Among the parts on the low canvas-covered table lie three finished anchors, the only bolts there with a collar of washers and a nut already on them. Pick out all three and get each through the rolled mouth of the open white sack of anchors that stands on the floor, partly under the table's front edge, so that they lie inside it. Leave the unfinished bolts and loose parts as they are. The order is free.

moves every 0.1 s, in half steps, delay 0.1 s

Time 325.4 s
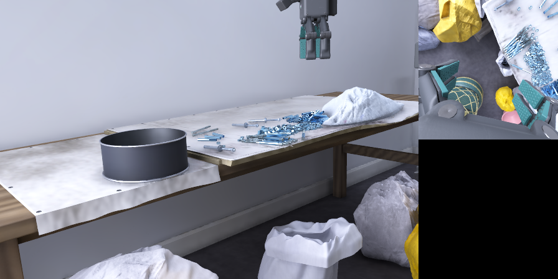C512 R561506495501600499511500599112e647366484

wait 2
R493502507500502500500
R484504516498506500500
R472508528498510500500
R463512539498514500500
R454516549496518501500
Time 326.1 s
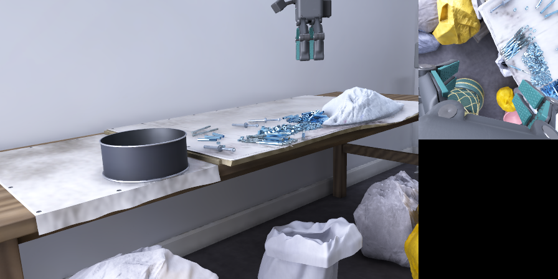C512 R558507498501600499515501599112e645368487

R446520562496522501500e456536530
R442524575496524501500e450542531
R441528585498526500500e448548535
R440532595498528500500e447554542
R442536605498528500500e446560544
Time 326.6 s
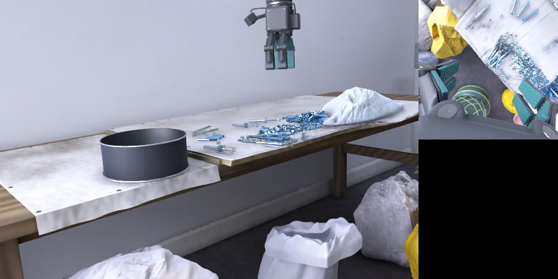C512 R543513516501600495535504594112e632378495

R445540613500528502500e447562544
R451542616502528502500e450566545
R457544615502528502500e452568545
R463544614502526500500e455570543
R469542611504524499500e461570540
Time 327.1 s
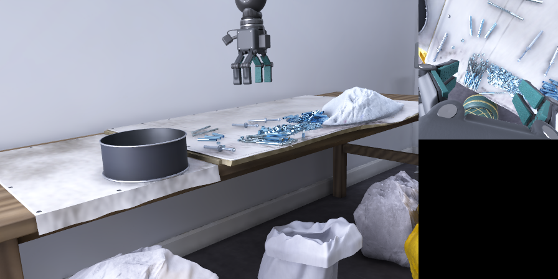C512 R529525549500600494560505580112e616400510

R476538604504522501500e467566537
R481534596504520501500e474558534
R487530583506518501500e476552530
R490528570506514501500e481546523
R494522555504512501500e482540519
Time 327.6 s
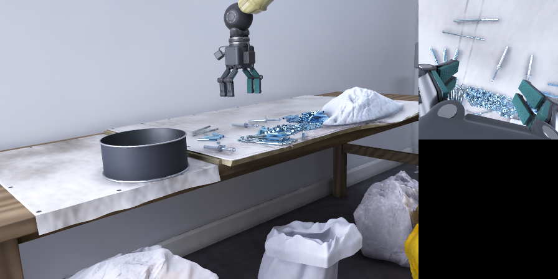C512 R524534573500600497573502568112e609413518

R496516543504508499500
R498510529504504499500
R500504514
R501500504500502502500
hold
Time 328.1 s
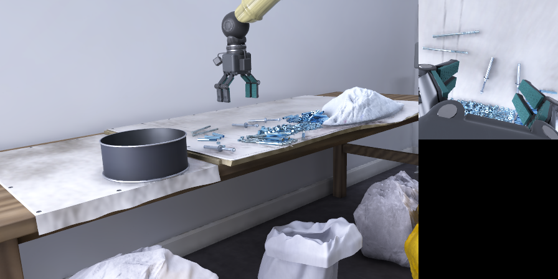C512 R522538584500600500577500563112e607420522

R500500498500500500500
hold
R502506498500500500460
R500520500500500500460
R500538502500502500460
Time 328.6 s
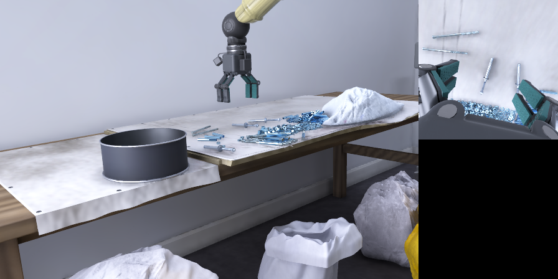C512 R522539584500600500578500563102e607421523

R499552504500502500460
R498554502500500500462
R500548500
R500538500500500500497
R500530500
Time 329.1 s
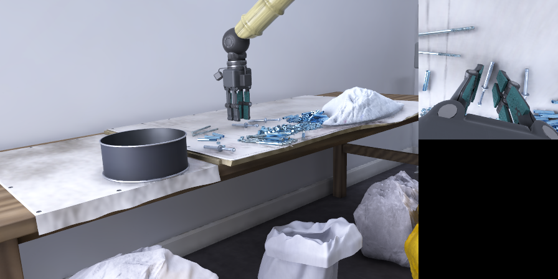C512 R522551584500600500578500562031e604429524

R500522500
hold
hold
R502500500500500500470
hold
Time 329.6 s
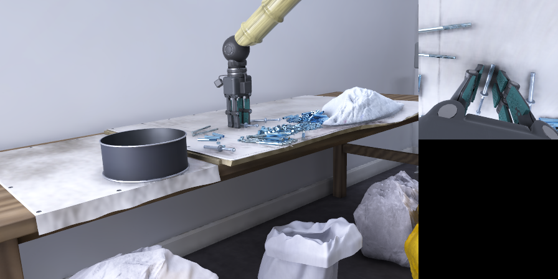C512 R522556585500600500578500562030e603432525

hold
R500498498
R500492498
R500474498
R500452500
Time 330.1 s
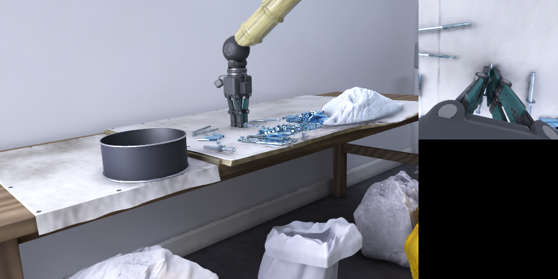C512 R522556584501600500578500562007e603432525

R500432500e510462484
R500432500e510464483
R500448498502500500500e509472489
R500470500
R500486500
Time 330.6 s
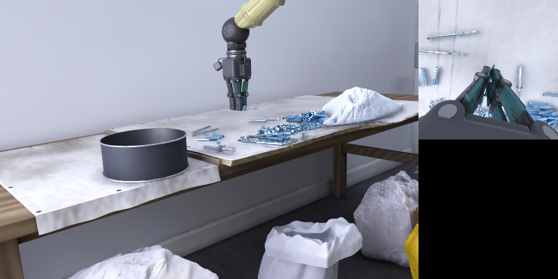C512 R522541584500600500578500562007e606422522

hold
hold
R514498484
R532498465502500502500
R551496445505500505500
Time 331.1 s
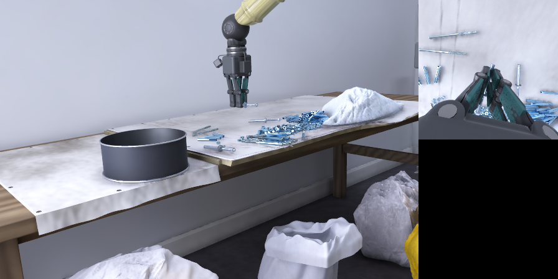C512 R523540583500600500578500562007e607421521

R565494428507500505500
R574494421507500505500
R576494419507500507500
R576494419507500507500
R576496419509502507500
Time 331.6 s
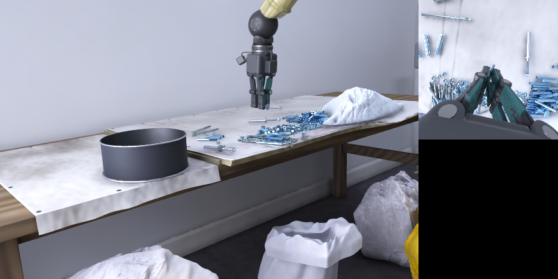C512 R540539565494600506578501562007e614401506

R576496419509502509500
R575496417509500509500
R577496417509500509500
R575496417510500511500
R575496417510500511500
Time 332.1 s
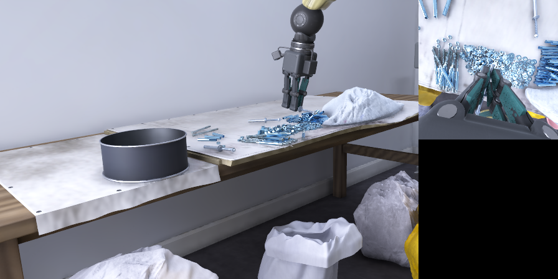C512 R560538542485598515578503562007e625385489

R576498419510500511500
R576506419510500511500
R572518421511500509500
R563544433511502509500
R553572446510502511500
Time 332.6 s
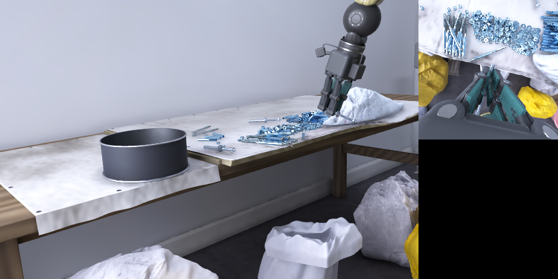C512 R580540520474593525578505563007e635377474

R534596469510500511500e433560527
R517606490509500509500
R505610503509500509500
R496610515509500509500
R486606528509500509500
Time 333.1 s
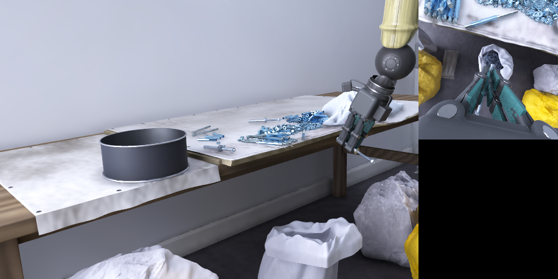C512 R588564513466588534578506562007e618395477

R477602538509500507500
R468596547509500507500
R463588556509500505500
R458582562508500503500
R454580565508500503500
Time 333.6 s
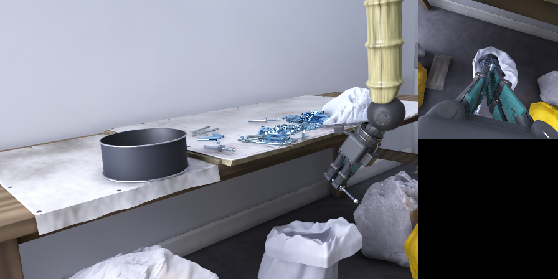C512 R581593526461582542578505563007e599429486

R453578567508500501500
R455578567508500501500
R458578560506500501500
R463580554504500501500
R471576540504500499500
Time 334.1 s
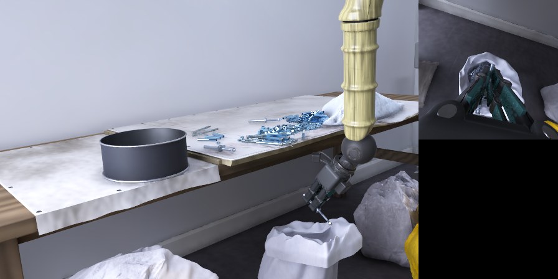C512 R570613541461579548578501562007e594449491

R480570529
R486568516
R491570509
R496570503
R498566500
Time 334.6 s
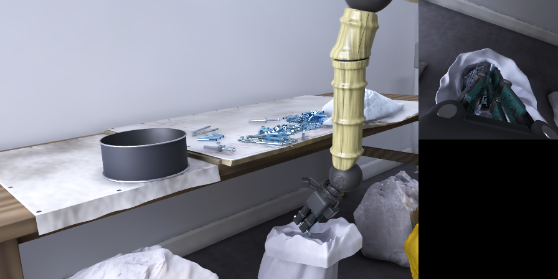C512 R565633549461578549578500562007e592471495

R498550502
R500534502
R500516500
hold
hold
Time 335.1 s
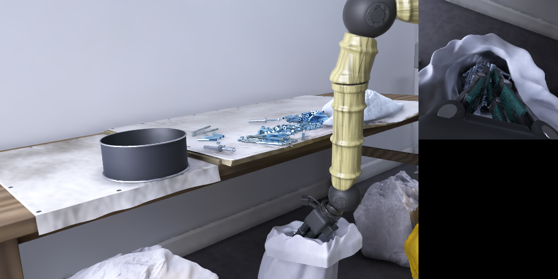C512 R565645549461578549578500562007e592483496

hold
hold
R500498500500500500523
hold
hold
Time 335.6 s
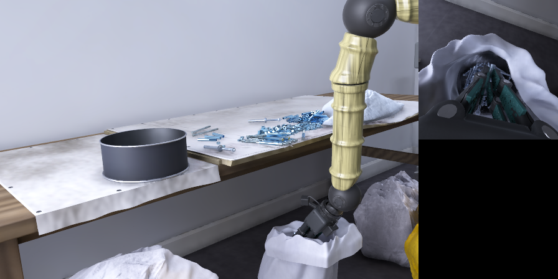C512 R565645549461578549578500562023e592482496

hold
R500496500
R500480500e499480492
R500458500
R502430498
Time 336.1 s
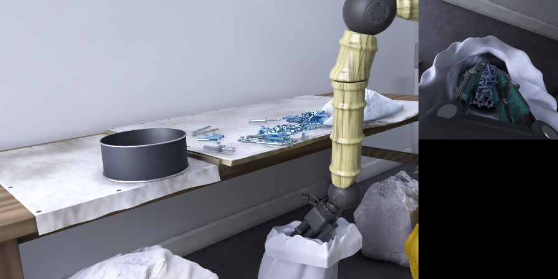C512 R565642549461578549578500563030e592481495

R507410495
R514396488
R523396479500500500503
R534404467500498498500
R543412458500496498504
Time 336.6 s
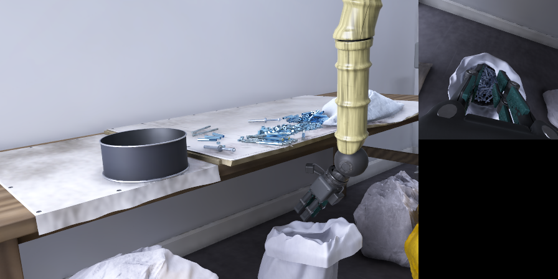C512 R569618545460578549578500563033e593457493

R549416449502496498500
R553420446501496496500
R553424444499496496500
R553424446499496496504e530422451
R551420448499494496500e535414473
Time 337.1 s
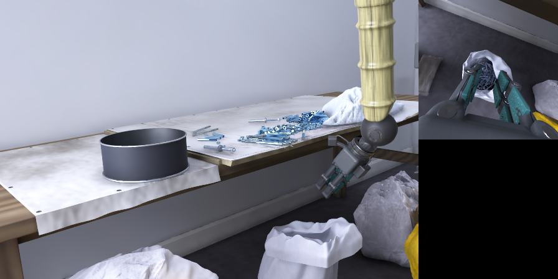C512 R582596531460579547575499566037e598434484

R550414451499494494500e540404498
R543408460497494492500
R536404467495494491503
R525398476493494491500
R518394487492494489500
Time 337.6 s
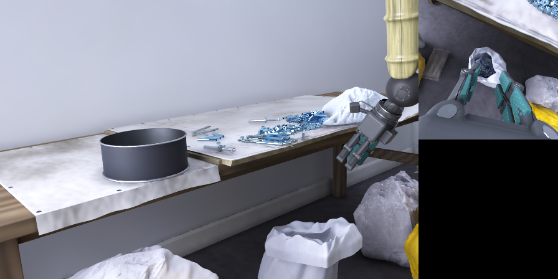C512 R594571520462583542571496570041e610408480

R510394499492494489500
R501392508490494487504
R486400528490494487500
R471414551490494487500
R453442569490494487500
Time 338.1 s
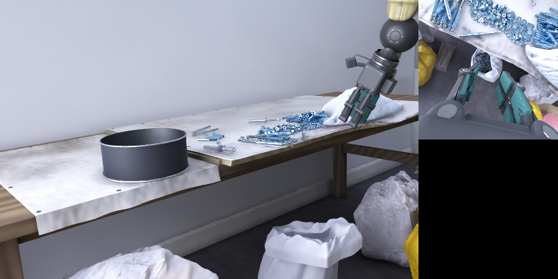C512 R593542525470590532566495575045e636376480

R443468581488494488504
R437488587488494486500
R437498587490494487500
R435502586490494487500
R435502588490494487504
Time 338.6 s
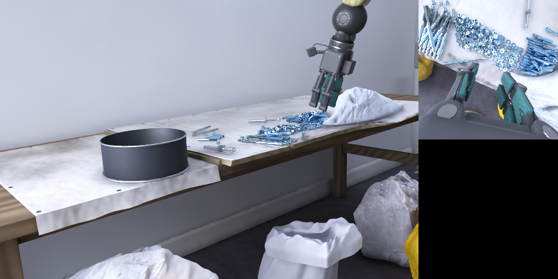C512 R578538545479595521561496579049e635376494

R437502587490494489500
R437502585490494489500
R437502587488494489500
R435502588488494489503
R437502587491496491500
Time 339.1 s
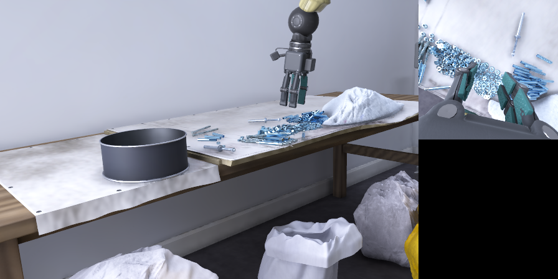C512 R561539569489599510556498583056e627387513

R437502585493496491500
R437502583493496493500
R439502583493494493503e471568556
R447502572495496495500
R455502557495498497500
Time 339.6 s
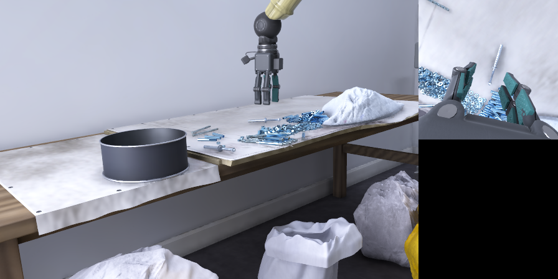C512 R545540592498600502552499585059e619404530

R469500539498498498500
R481500527
R491500511
hold
hold
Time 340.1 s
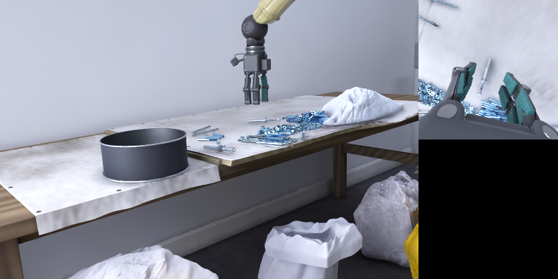C512 R539540601500600500551500586059e615414537

hold
hold
R500498498
R498496498
hold
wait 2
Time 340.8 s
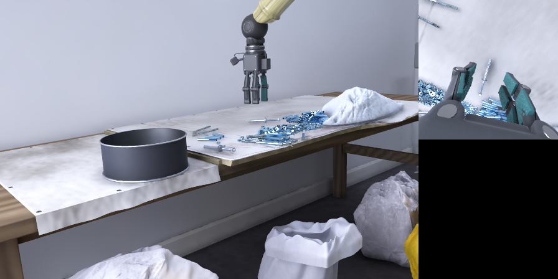C512 R539540600500600500551500586059e615413537

R500516498498500500488
R499532496498500500473
R499546496500502498500
R499548496500502498497
R499546496
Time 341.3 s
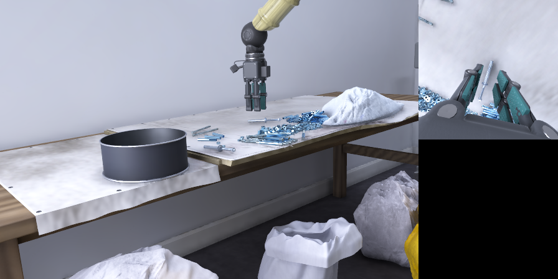C512 R538548600501600500552500585031e613419538

R502540498
R500532498
R500522498
hold
R502502500
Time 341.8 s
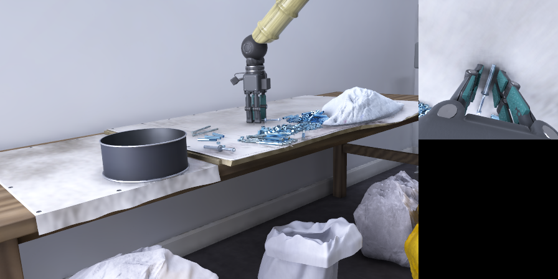C512 R538556600501600499552500585031e612424540

R500498500500500502469
hold
R500498500500500500500
hold
hold
